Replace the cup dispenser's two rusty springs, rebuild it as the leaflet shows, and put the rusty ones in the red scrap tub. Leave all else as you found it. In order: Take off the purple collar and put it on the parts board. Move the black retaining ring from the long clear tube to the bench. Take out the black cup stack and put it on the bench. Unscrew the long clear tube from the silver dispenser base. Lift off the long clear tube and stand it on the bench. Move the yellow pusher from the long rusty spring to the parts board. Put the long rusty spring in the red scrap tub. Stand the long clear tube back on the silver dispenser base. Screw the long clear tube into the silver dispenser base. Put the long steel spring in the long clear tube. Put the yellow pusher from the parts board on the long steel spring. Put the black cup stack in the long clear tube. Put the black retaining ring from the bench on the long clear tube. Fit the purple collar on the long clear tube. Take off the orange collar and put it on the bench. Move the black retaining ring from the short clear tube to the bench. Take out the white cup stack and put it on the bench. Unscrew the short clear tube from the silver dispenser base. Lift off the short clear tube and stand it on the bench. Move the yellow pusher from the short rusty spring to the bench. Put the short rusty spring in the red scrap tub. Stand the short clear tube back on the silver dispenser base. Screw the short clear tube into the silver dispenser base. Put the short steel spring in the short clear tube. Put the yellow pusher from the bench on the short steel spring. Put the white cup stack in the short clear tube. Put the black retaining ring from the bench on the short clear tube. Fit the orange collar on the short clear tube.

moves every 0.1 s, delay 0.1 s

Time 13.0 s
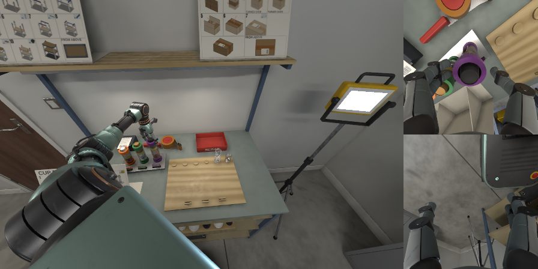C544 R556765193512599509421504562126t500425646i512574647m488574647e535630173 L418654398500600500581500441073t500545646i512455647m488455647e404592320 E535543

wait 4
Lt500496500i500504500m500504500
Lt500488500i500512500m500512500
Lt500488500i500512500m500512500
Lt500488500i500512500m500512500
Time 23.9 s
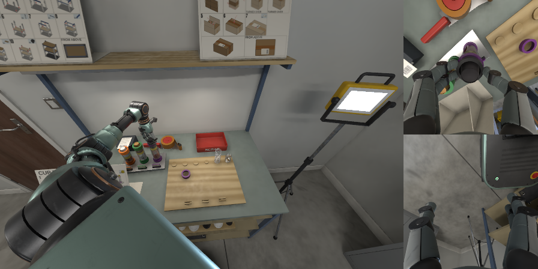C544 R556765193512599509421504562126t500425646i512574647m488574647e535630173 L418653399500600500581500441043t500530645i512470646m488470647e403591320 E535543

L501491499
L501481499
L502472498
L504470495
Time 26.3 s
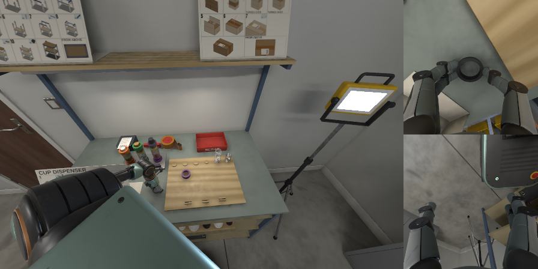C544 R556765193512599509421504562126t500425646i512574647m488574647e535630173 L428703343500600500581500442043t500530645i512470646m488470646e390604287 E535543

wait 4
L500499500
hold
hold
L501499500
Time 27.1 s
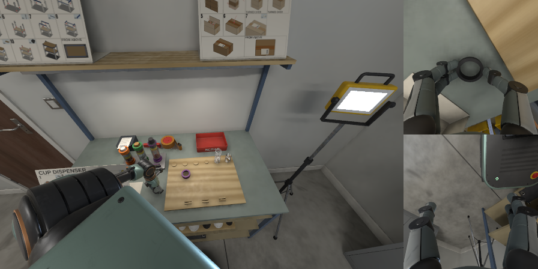C544 R556765193512599509421504562126t500425646i512574647m488574647e535630173 L428704343500600500581500441043t500530645i512470646m488470646e391605286 E535543

hold
Lt500489497i500509498m500509498
L501499499500501500500t500496499i500503499m500503499
L501499499500502500500t500501500i500499500m500499500
L500499499500503500500t500502500i500498500m500498500
L500498500t500503500i500497500m500497500
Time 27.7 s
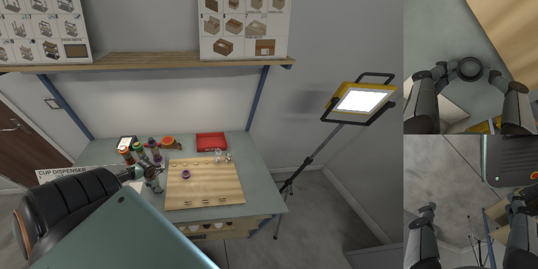C544 R556765193512599509421504562126t500425646i512574647m488574647e535630173 L428704343500600500580500440046t500532645i512469646m488469647e391605286 E535543

L500491500500502500500t500504500i500496500m500496500
L501483500500501500500t500512500i500488500m500489500
L504475504500500501500t500513500i500488500m500488500
L509468510
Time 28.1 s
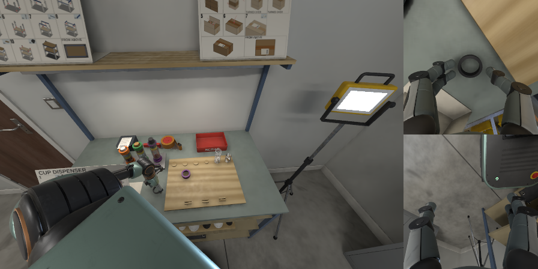C544 R556765193512599509421504562126t500425646i512574647m488574647e535630173 L428700344500600500579500438061t500540645i512462646m488461647e389601288 E535543

L513459517500500502500i500495500
L515454523500500503500
L515453527501500503500
L513453530501500502500
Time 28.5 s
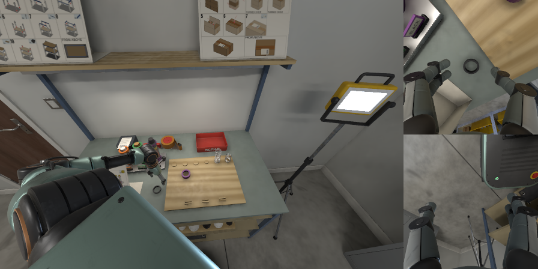C544 R556765193512599509421504562126t500425646i512574647m488574647e535630173 L433682352497600501579503438074t500546645i512455646m488455647e386590299 E535543

L510453532500500502500
L508455533500499502500
L503456535
L499456537
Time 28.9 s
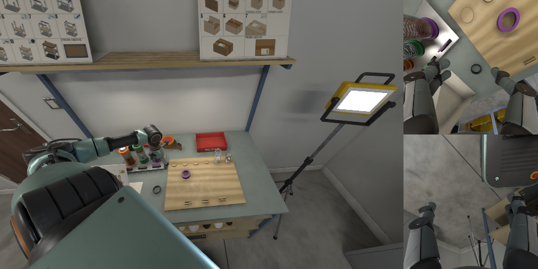C544 R556765193512599509421504562126t500425646i512574647m488574647e535630173 L437663366494600501579505439075t500547645i512455646m488455646e388582309 E535543

L493460537
L487462540500499500500
L479468540500498499500
L474474539500499498500
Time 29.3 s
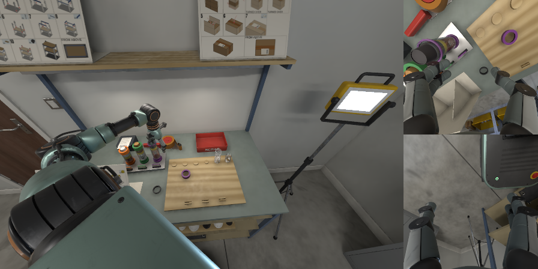C544 R556765193512599509421504562126t500425646i512574647m488574647e535630173 L433646383495600501580505440075t500547645i512455646m488455646e393583315 E535543

L470482534500499497500
L470490527500499497500
L475495518500499498500
L484498509
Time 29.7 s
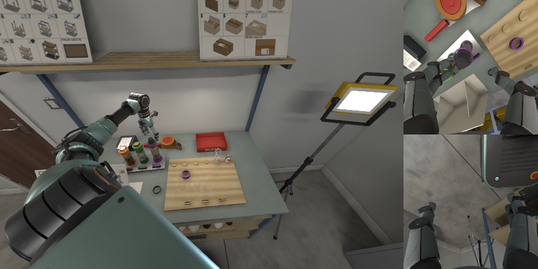C544 R556765193512599509421504562126t500425646i512574647m488574647e535630173 L421640397500600499581500441075t500547645i512455646m488455646e399584320 E535543

L492499503501500500500
hold
hold
hold
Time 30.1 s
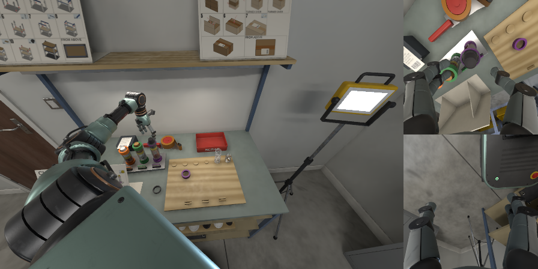C544 R556765193512599509421504562126t500425646i512574647m488574647e535630173 L418640399500600500581500441075t500547645i512455646m488455646e400585321 E535543

hold
L500509499t500495500i500504500m500504500
L500519499t500487500i500512500m500512500
L501524498i500512500m500512500
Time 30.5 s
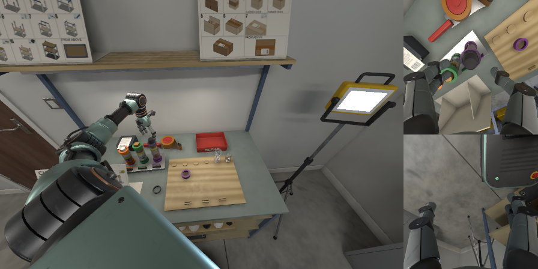C544 R556765193512599509421504562126t500425646i512574647m488574647e535630173 L418643399500600500581500441070t500544645i512456646m488457646e400585321 E535543

L501521499t500488500i500512500m500512500
L501514499t500488500i500512500m500512500
L500507499t500488500i500512500m500512500
Lt500488500i500512500m500512500
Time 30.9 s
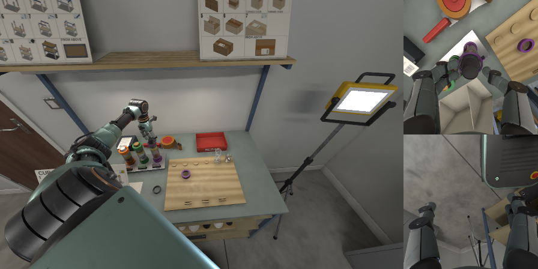C544 R556765193512599509421504562126t500425646i512574647m488574647e535630173 L418651399500600500581500441039t500528645i512472647m488472647e403590321 E535543

L500500498t500489500i500512500m500512500
Lt500498499i500502499m500502499
Lt500496498i500501499m500504498
Lt500492496i500503498m500506497
